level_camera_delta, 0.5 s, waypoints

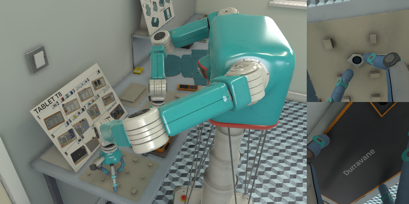R 12 795 941, 1 100 0, 91 0 -41, 107, tips 0 -60 124, 92 0 112, 0 61 124, -94 0 111. L -166 810 698, 1 100 0, -98 1 -22, 25, tips 0 19 123, 96 0 108, 0 -19 123, -96 0 108. Base. Camera 837, -1 57 82, 100 1 0

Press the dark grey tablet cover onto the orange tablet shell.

R500503501500500500488t500504500i503500497m500491499r497500497 L501511499500500500502t500501500i499500501m500499500r499500500
